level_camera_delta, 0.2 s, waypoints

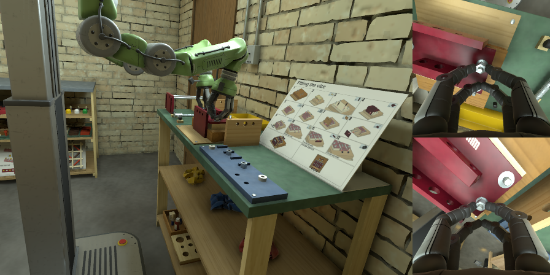R 56 202 963, -20 98 0, 88 18 -44, 12, tips 18 -14 147, 18 13 145, -18 6 144, -18 -6 144. L 18 203 1141, 11 99 -12, -55 16 82, 12, tips 19 12 146, 18 -15 148, -18 -5 144, -18 6 143. Base. Camera 1153, 2 29 96, 100 -8 0

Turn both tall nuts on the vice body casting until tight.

R510493498509438500505t500497500i500503500m500503500r500498500 L493494504496437515505t500503500i500498500m500497500r500503500 B500499500
